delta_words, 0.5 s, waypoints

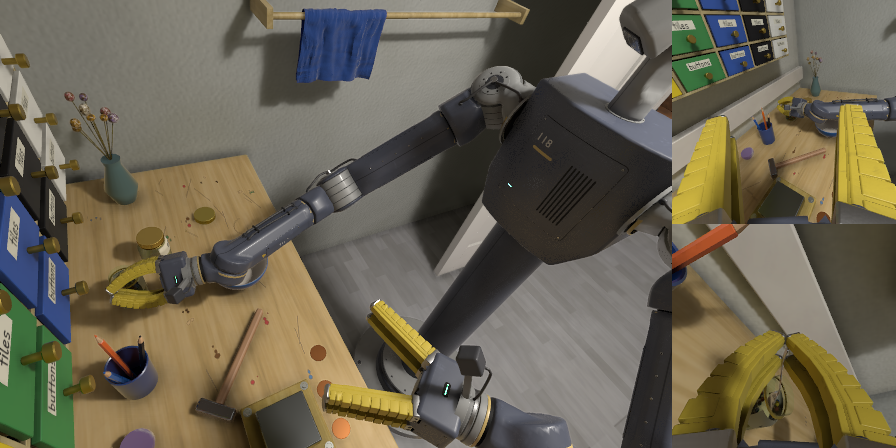R -361 688 383, -93 11 -34, -29 -80 53, 0. L 87 453 195, -87 7 48, 48 4 87, 110. Camera 824, 11 73 68, 99 -15 0

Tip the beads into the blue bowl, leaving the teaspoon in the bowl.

R right 16 down 7 near 31 tipaway 20 ccw 1 tipleft 9 L right 0
